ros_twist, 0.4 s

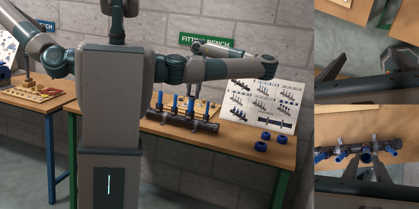R 354 -390 189, 0 0 -100, -67 -74 0, 41. L 569 447 179, 0 0 -100, 0 -100 0, 128. Base. Camera -1213 -61 717, 93 -9 -35, -6 -99 8

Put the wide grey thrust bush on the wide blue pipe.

right_twist: {linear: {x: 0.000, y: 0.000, z: -0.118}, angular: {x: 0.00, y: 0.00, z: 0.00}}
right_gripper: {position: 0.001}
left_twist: {linear: {x: 0.000, y: 0.000, z: 0.000}, angular: {x: 0.00, y: 0.00, z: 0.00}}
left_gripper: {position: 0.128}
cmd_vel: {linear: {x: 0.000, y: 0.000}, angular: {z: 0.000}}
